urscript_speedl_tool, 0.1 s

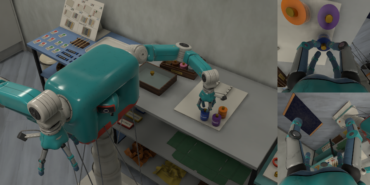R -271 803 646, 0 100 0, 60 0 80, 126, tips 0 -73 123, 72 0 123, 0 72 123, -72 0 123. L 323 1221 1291, -1 100 0, 28 0 -96, 28, tips 0 21 123, 20 0 123, 0 -21 123, -20 0 123. Base. Camera 2109, -2 65 76, 100 3 0

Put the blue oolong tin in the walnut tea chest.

speedl(in_tool([0.000, 0.000, 0.000, 0.00, 0.00, 0.00]), a=5) # right
rq_move(0) # right
set_thumb([0.000, 0.000, 0.000]) # right
set_index([0.000, 0.000, 0.000]) # right
set_middle([0.000, 0.000, 0.000]) # right
set_ring([0.000, 0.000, 0.000]) # right
speedl(in_tool([0.003, 0.004, 0.032, 0.00, 0.00, 0.00]), a=5) # left
rq_move(220) # left
set_thumb([0.000, -0.011, 0.000]) # left
set_index([0.000, 0.000, 0.000]) # left
set_middle([0.000, 0.000, 0.000]) # left
set_ring([0.000, 0.000, 0.000]) # left
set_base([0.000, 0.000, 0.00])
